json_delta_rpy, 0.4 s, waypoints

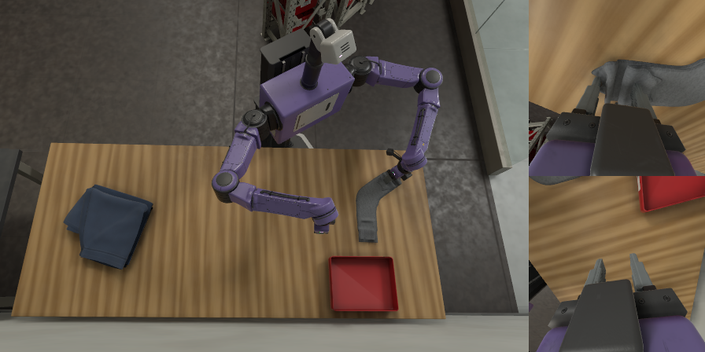R 512 -237 1021, 8 11 -99, 82 -57 0, 46. L 493 224 817, 0 -6 -100, -1 -100 6, 56. Base. Camera 590 -581 2274, -26 20 -94, 53 85 4

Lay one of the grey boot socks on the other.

{"right": {"position": {"x": 0.3, "y": -0.1, "z": -0.2}}, "left": {"position": {"x": 0.2, "y": -8.7, "z": -0.8}, "rotation": {"roll": 0.1, "pitch": 0.1, "yaw": 0.0}, "grip": 0.45}, "base": {"forward": 0.2, "left": 0.0, "turn_left": 0.0}}
